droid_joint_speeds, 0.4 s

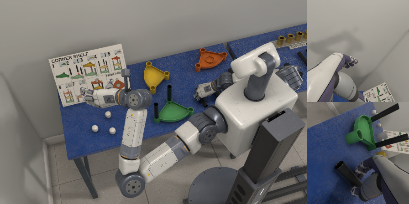R joints 27 44 -65 105 35 -37 -23, 467 -111 20, 38 -9 -92, 24 97 0, 21, tips 15 27 124, 24 63 125, 6 63 126, -10 40 65, -22 39 59. L joints -18 76 75 134 54 -100 115, 394 500 617, 89 -9 -45, -11 -99 -3, 96, tips 15 12 123, 21 -106 124, 4 -106 125, -13 -107 122, -28 -104 102. Torso joints 726. Base. Camera -434 703 1632, 51 -28 -81, -52 -86 -3

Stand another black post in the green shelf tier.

[0.04, 0.05, 0.05, 0.13, 0.08, -0.10, 0.07, 0.95, 0.003, 0.025, -0.009, -0.003, -0.017, -0.004, 0.001, -0.013, -0.004, 0.000, 0.000, -0.009, 0.003, 0.003, -0.007, 0.00, 0.00, 0.00, 0.00, 0.00, 0.00, 0.00, 0.00, 0.000, 0.000, 0.000, 0.000, 0.000, 0.000, 0.000, 0.000, 0.000, 0.000, 0.000, 0.000, 0.000, 0.000, 0.000, 0.000, 0.000, 0.000, 0.000]
